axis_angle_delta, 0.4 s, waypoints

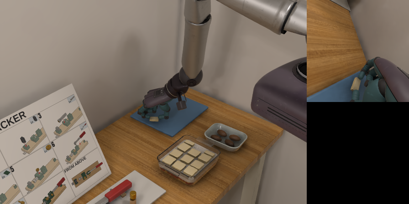R 561 118 22, 18 -16 -97, 66 75 0, 15, tips 17 25 107, 17 67 108, 6 44 68, -10 41 61, -21 40 55. Camera -405 953 935, 63 -54 -55, -64 -77 3

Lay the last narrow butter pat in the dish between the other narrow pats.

position: -6.3 0.0 5.7; rotation: 0.07 -0.01 -1.00 9.7; gripper: 1.3; thumb: 0.0 0.1 -0.1; index: 0.0 -0.3 -0.1; middle: 0.0 0.0 0.0; ring: 0.0 0.0 0.0; little: 0.0 0.0 0.0
